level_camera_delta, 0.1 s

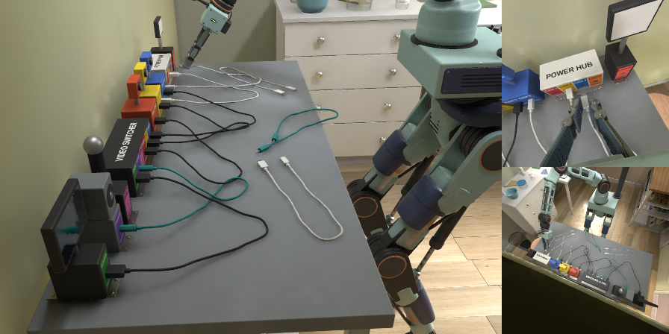R -196 451 1380, -56 83 -2, -3 0 100, 15. Base. Camera 1313, -1 51 86, 100 2 0

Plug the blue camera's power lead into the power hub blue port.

R487512499500500500493
